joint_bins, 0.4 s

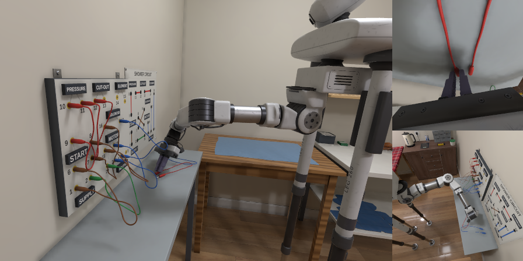R joints -14 93 111 92 -68 -95 -139, 775 -156 822, 31 50 -81, -85 53 0, 10. Torso joints 646. Base. Camera 616 773 1247, 0 -97 -24, -100 -1 6

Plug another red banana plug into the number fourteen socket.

128 127 128 127 129 128 127 58 128 128 128 128
